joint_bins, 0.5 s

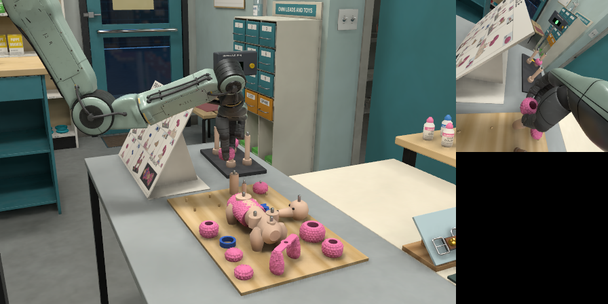R joints 14 17 94 36 -101 -70, 584 -3 910, 0 -2 -100, 40 92 -2, 35, tips 19 26 148, 31 81 150, 8 81 149, -14 51 68. Torso joints 718. Camera 206 -1209 1327, 29 90 -32, 95 -30 0

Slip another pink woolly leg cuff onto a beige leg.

82 180 67 127 137 127 45 128 128 128 128 128 128 128 128 128 128 128 128 128
